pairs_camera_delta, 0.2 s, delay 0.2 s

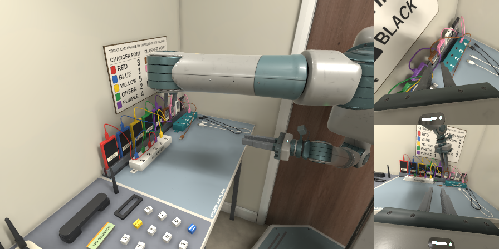R 244 62 861, -86 -13 49, 50 -41 76, 26. L -90 -105 1072, -13 54 83, 97 -12 23, 27. Base. Camera 569, -1 -89 -46

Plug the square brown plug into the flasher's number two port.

R: position x=+0 y=+0 z=+1 rotation rx=-0.1 ry=+0.0 rz=+0.0 | L: position x=+32 y=+19 z=-23 rotation rx=-26.8 ry=+21.3 rz=+9.2 | base forward=+0 left=+0 turn_left=+0.0
